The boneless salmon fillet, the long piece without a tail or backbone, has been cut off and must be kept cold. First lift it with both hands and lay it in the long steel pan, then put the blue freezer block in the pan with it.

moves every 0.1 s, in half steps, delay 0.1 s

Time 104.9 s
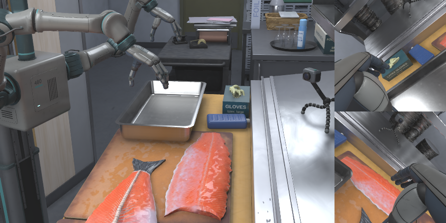C522 R480604579500600500599500487093t515490622i521603619m504605623r487605619l472601598e369555572 L492592695500600499401500513093t515510622i521397619m504395623r487394619l472398598e434610744

hold
Lt500502500i500498499m500499500
Lt500509498i500490495m500494497r500497499l500499500
Lt498518493i500480488m500485491r500491495l499494496
Lt500522487i500475482m500479485r500480487l499489492
Lt502519485i500484485m500480484r500480485l498483485
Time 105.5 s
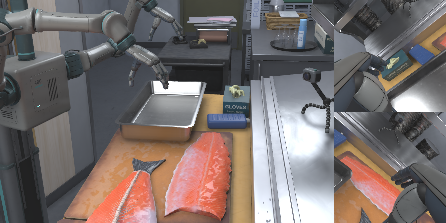C522 R480604579500600500599500487093t515490622i521603619m504605623r487605619l472601598e369555572 L492592695500600499401500513093t514526616i521378609m504381615r487385615l471393595e434610744

Lt500511489i500492490m500489490r500485487l498485484
Lt500505494m500493494r500494494
Lt499501498m500497497r500495495
Lt500500499l499497495
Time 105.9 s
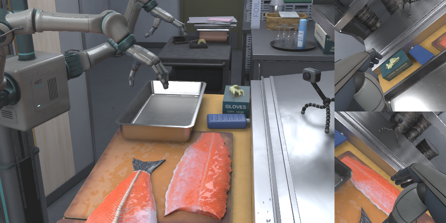C522 R480604579500600500599500487093t515490622i521603619m504605623r487605619l472601598e369555572 L492592695500600499401500513093t515537605i521370599m504369604r487370602l469378580e434610743

Rt500498500i500502499 Lr500497497
Rt500491498i500510495m500506497r500503499
Rt498482493i500518489m500515491r500509495l499506496
Rt500478487i500522483m500523484r500518489l499511492
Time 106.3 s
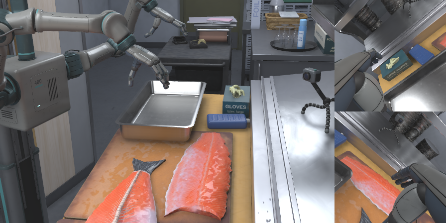C522 R480604579500600500599500487093t514482620i521613615m504611620r487609618l471603598e369555572 L492592695500600499401500513093t515537605i521370599m504368603r487368599l468376576e434610743

Rt501481485i500516486m500521483r500524482l498517485
Rt500490490i500507492r500515488l498516484
Rt501496495i500505495
Rt500498497r500504495
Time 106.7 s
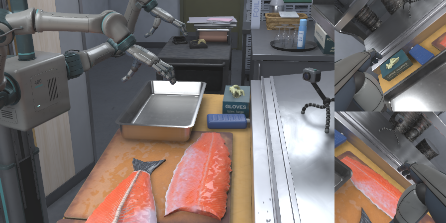C522 R480604579500600500599500487093t515464606i521628601m504632603r487629603l469621581e369555572 L492592695500600499401500513093t515537605i521370599m504368603r487367599l468376576e434610743

Rr500503496l499503496
Rl499502497
L504500501501500498500
L511500501507502494500
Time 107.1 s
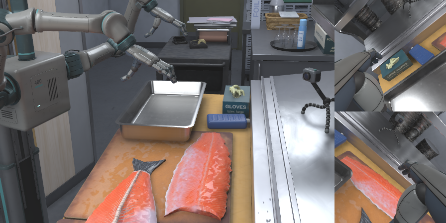C522 R480604579500600500599500487093t515463605i521631599m504632603r487632599l468624577e369555572 L493592695501600500401501513093t515537605i521370599m504368603r487367599l468376576e434610744

L519502501510504491500
L527502500516506488500
L533502500519508485500
L539500500522508482500
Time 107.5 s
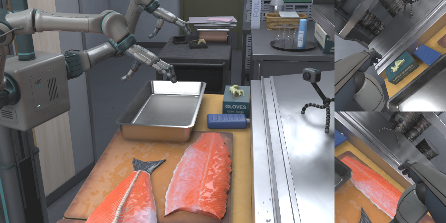C522 R480604578500600500599500487093t515463605i521631599m504632603r487632599l468624577e369555572 L499592696510599511402508518093t515537605i521370599m504368603r487367599l468376576e435611743

L543498500528510479500
L549494496533512475500
L553490491536514472500
L556486486540518469500
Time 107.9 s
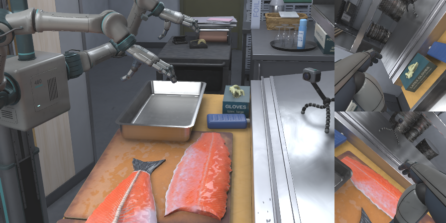C522 R480604579500600500599500487093t515463605i521631599m504632603r487632599l468624577e369555572 L510591696529590532407520530093t515537605i521370599m504368603r487367599l468376576e438611740

L559482481544520468500
L557478473547522466500e510496489
L556474461552526462500
L551470448554528462500
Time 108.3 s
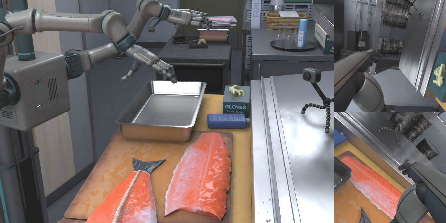C522 R480604579500600500599500487093t515463605i521631599m504632603r487632599l468624577e369555572 L524585691557563553420527553093t515537605i521370599m504368603r487367599l468376576e441610738

L548468435558530459500
L540468420561532456500
L528470404563534455500
L516474391563538455500e513496484
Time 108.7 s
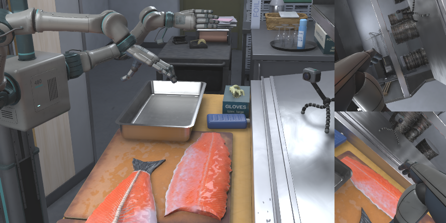C522 R480604579500600500599500487093t515463605i521631599m504632603r487632599l468624577e369555572 L534575673582514555443518580093t515537605i521370599m504368603r487367599l468376576e445611734

L501480374566542452500
L484490362568544450500
L466508350567546448500
L449524344567550448500
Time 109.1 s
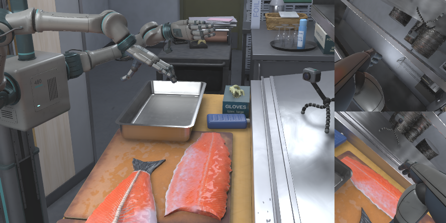C522 R480604579500600500599500487093t515463605i521631599m504632603r487632599l468624577e369555572 L531571642590461520473487595093t515537605i521370599m504368603r487367599l468376576e448612730

L430540344565552449500e512498483
L413556349563554447500
L397570359562556443500
L385584370562558441500
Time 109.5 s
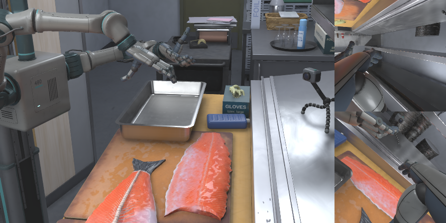C522 R480604578500600500599500487093t515463605i521631599m504632603r487632599l468624577e369556572 L512582607563432461496447585093t515537605i521370599m504368603r487367599l468376576e451612725

L381590386559558440500
L383592404556558434500
L394594421553556431500
L405596435553554423500e520484456
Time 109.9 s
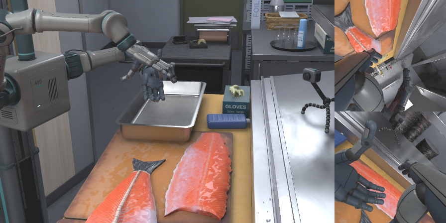C522 R480604579500600500599500487093t515463605i521631599m504632603r487632599l468624577e369556572 L484603583503443418492418556093t515537605i521370599m504368603r487367599l468376576e455611718

L430594450552552419500e520482450
L458594463551548417500e519474444
L485586475551544415500e516466438
L511578487552540413500e511462437
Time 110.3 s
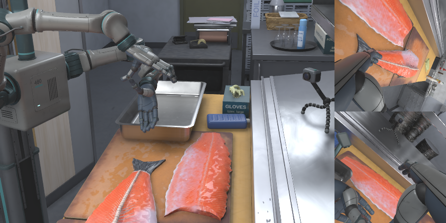C522 R480604579500600500599500487093t515463605i521631599m504632603r487632599l468624577e369555572 L472625574450495414453418533093t514537605i521370599m504368603r487367599l468376576e459606706

L536566497555536414500e505458439
L557550506556530418500e501458440
L572532515553526423500e497460445
L582516523552522427500e493460448
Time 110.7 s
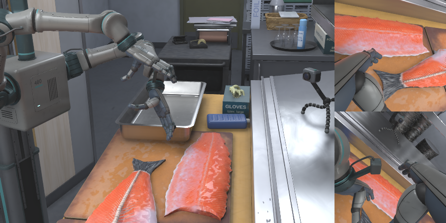C522 R480604578500600500599500487093t515463605i521631599m504632603r487632599l468624577e369555572 L483639576449561439416451521093t514537605i521370599m504368603r487367599l468376576e460597693

L583498527549516434500e490462453
L579482528547510441500e489466455
L573472529545506448500e488470460
L565464527538504455500e489474466
